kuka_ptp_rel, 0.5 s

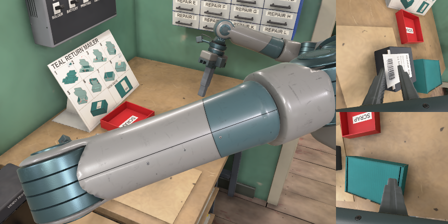R joints 50 25 -47 89 68 -93 41, 643 -95 135, -2 37 -93, 9 -92 -37, 0. L joints 66 71 -104 97 142 -20 -5, 582 355 92, 42 -64 -65, 16 -65 74, 29. Torso joints 840. Base. Camera -110 738 794, 63 -54 -56, -65 -76 2

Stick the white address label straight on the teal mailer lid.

R: PTP_REL {A1 0.03, A2 -0.05, A3 -0.03, A4 0.01, A5 -0.04, A6 -0.03, A7 0.06}
L: PTP_REL {A1 1.68, A2 0.73, A3 -0.97, A4 0.67, A5 -1.62, A6 -0.46, A7 2.11}
L: GRIP(14.2)
SET_base({forward 0.0, left 0.0, turn_left -0.05})
